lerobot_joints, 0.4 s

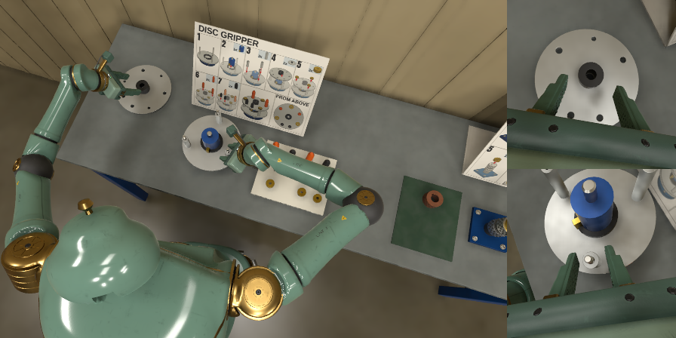R joints 92 50 -105 118 -116 46 -6, 450 -101 958, 23 54 -81, 91 -41 -1, 38. L joints 59 35 -42 64 -131 77 -55, 660 270 935, 43 -41 -81, -70 -71 -2, 65. Torso joints 350. Base. Camera 106 -219 2007, 28 3 -96, 13 -99 1
{"right_j1.pos": 91.7, "right_j2.pos": 50.2, "right_j3.pos": -104.6, "right_j4.pos": 118.2, "right_j5.pos": -116.2, "right_j6.pos": 46.4, "right_j7.pos": -6.4, "right_grip.pos": 34, "left_j1.pos": 59.4, "left_j2.pos": 34.9, "left_j3.pos": -41.9, "left_j4.pos": 64.5, "left_j5.pos": -130.7, "left_j6.pos": 77.0, "left_j7.pos": -55.3, "left_grip.pos": 59, "t1.pos": 350.3, "forward.pos": 0.0, "left.pos": 0.0, "turn_left.pos": 0.0}

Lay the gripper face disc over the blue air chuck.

{"right_j1.pos": 95.2, "right_j2.pos": 49.4, "right_j3.pos": -105.2, "right_j4.pos": 115.2, "right_j5.pos": -104.6, "right_j6.pos": 50.4, "right_j7.pos": -23.9, "right_grip.pos": 41, "left_j1.pos": 60.2, "left_j2.pos": 29.5, "left_j3.pos": -42.6, "left_j4.pos": 55.6, "left_j5.pos": -130.3, "left_j6.pos": 72.9, "left_j7.pos": -58.1, "left_grip.pos": 59, "t1.pos": 350.3, "forward.pos": 0.0, "left.pos": 0.1, "turn_left.pos": 0.0}
